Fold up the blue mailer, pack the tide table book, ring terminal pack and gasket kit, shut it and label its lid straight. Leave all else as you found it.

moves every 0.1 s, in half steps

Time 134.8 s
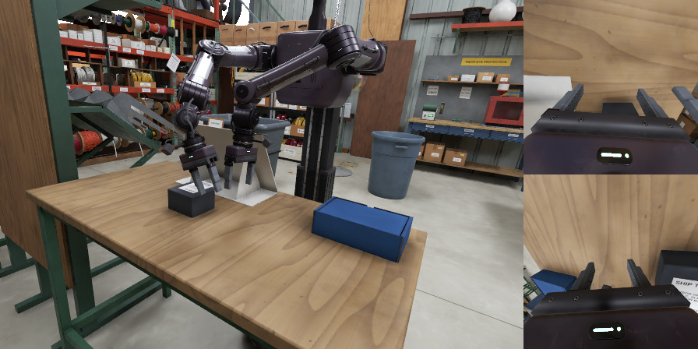C518 R468580451536592486423538551060e452480530 L486582473494599491445490417100e552474465

L487492535490546543460
L490490543487552551460
R506496503 L488492545485552552500e560502472
L484496546483552552460e564526472
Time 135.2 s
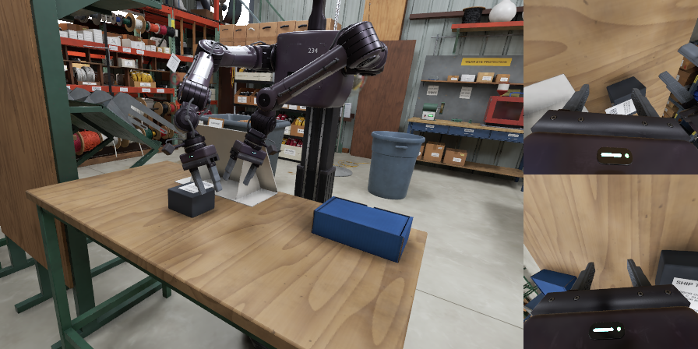C518 R468580451536592486423538551060e451479530 L483581482458590491427461444071e565473458

L480498546479550552467e576562475
L482502546475546553500e563572486
L486506543473542553500e552578497
L488506541473538551500e549594508
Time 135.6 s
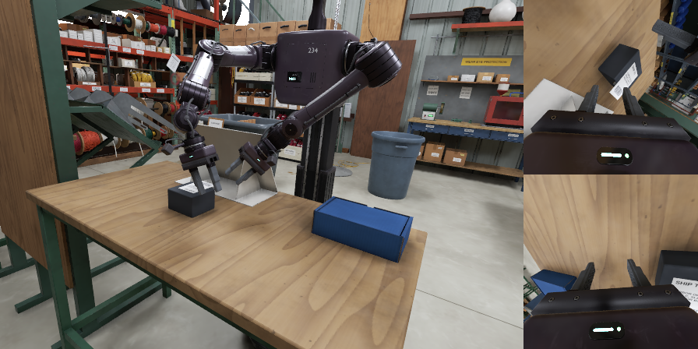C518 R468580451536592486423538551060e452480530 L478581491426567498435427479038e578487455

L491506537472534547500e544598518
L494502525479522534500e530570517
L497500514488510519500e517540512
L499500508495504509500
